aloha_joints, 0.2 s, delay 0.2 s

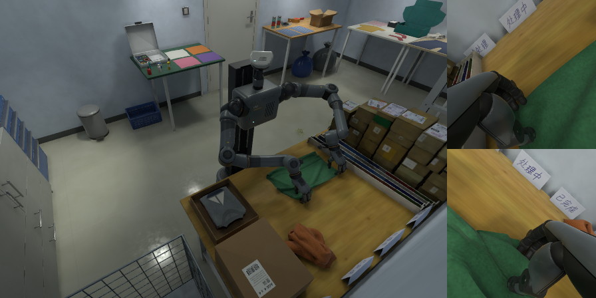R joints 46 44 -62 104 28 -69 66, 614 -78 18, 0 1 -100, 100 8 0, 40, tips 17 18 124, 26 74 125, 6 75 125, -15 75 121. L joints 56 77 -69 102 -124 47 -128, 579 242 18, 0 1 -100, -100 1 0, 40, tips 17 -19 123, 26 -75 124, 6 -75 125, -15 -75 121. Torso joints 547. Base. Camera 1049 -859 1103, -63 38 -68, 52 85 0
[0.985, 1.342, -1.207, 1.776, -2.169, 0.822, -2.230, 0.41, 0.017, -0.019, 0.123, 0.026, -0.075, 0.124, 0.006, -0.075, 0.125, -0.015, -0.075, 0.121, 0.810, 0.772, -1.074, 1.814, 0.491, -1.204, 1.152, 0.42, 0.017, 0.018, 0.124, 0.026, 0.074, 0.125, 0.006, 0.075, 0.125, -0.015, 0.075, 0.121, 0.547, 0.000, 0.000, 0.000]

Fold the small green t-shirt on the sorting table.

[0.984, 1.340, -1.208, 1.774, -2.170, 0.820, -2.230, 0.20, 0.018, -0.036, 0.120, 0.026, -0.066, 0.123, 0.006, -0.069, 0.123, -0.015, -0.070, 0.121, 0.809, 0.770, -1.076, 1.810, 0.488, -1.201, 1.153, 0.32, 0.017, 0.023, 0.124, 0.026, 0.069, 0.125, 0.006, 0.070, 0.125, -0.015, 0.070, 0.121, 0.547, 0.000, 0.000, 0.000]
